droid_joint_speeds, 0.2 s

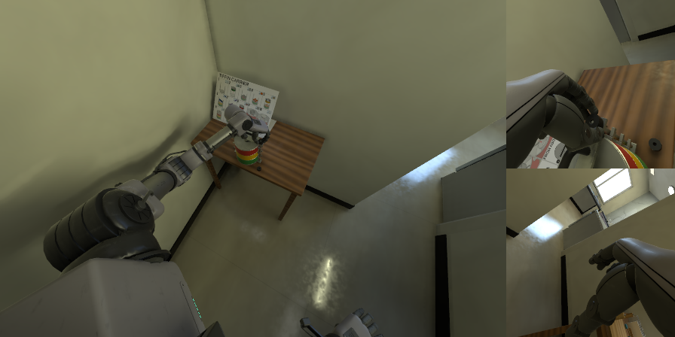R joints -29 12 132 159 54 -170, 362 -267 156, 25 -40 -88, 96 2 27, 96, tips 15 -12 123, 26 105 124, 5 106 125, -16 106 122, -40 102 103. L joints 14 40 87 54 -64 -21, 547 490 200, 5 -2 -100, -96 29 -6, 20, tips 16 -28 124, 22 -63 125, 5 -64 125, -12 -43 56, -28 -40 51. Torso joints 587. Base. Head 55 60. Camera 198 55 883, 28 41 -87, 82 -57 0

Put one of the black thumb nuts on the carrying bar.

[0.00, 0.00, 0.00, 0.00, 0.00, 0.00, 0.00, 0.000, 0.000, 0.000, 0.000, 0.000, 0.000, 0.000, 0.000, 0.000, 0.000, 0.000, 0.000, 0.000, 0.000, 0.000, 0.01, 0.01, -0.01, 0.01, -0.01, 0.00, 0.77, 0.000, 0.005, 0.001, 0.001, -0.006, 0.001, 0.000, -0.006, 0.001, 0.000, 0.000, 0.000, 0.000, 0.000, 0.000, 0.000, 0.000, 0.000, 0.00, 0.00, 0.00]
